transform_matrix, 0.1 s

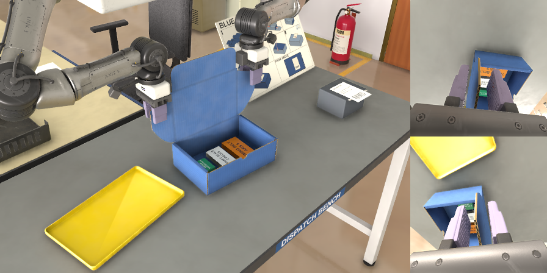R 289 -130 1011, 5 0 -100, -100 4 -5, 30. L 302 205 1012, 5 0 -100, 100 -4 5, 30. Base. Camera 1162 -639 1648, -65 50 -58, 62 78 -2
right matrix: -0.041 -0.998 0.049 0.289 -0.999 0.041 0.001 -0.130 -0.003 -0.049 -0.999 1.011; gripper: 0.030
left matrix: 0.038 0.998 0.049 0.302 0.999 -0.038 0.000 0.205 0.002 0.049 -0.999 1.012; gripper: 0.030
base: 0.000 0.000 0.000

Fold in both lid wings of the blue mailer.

right matrix: -0.042 -0.998 0.051 0.290 -0.999 0.042 0.002 -0.130 -0.004 -0.051 -0.999 1.006
left matrix: 0.039 0.998 0.051 0.302 0.999 -0.039 -0.001 0.204 0.001 0.051 -0.999 1.007
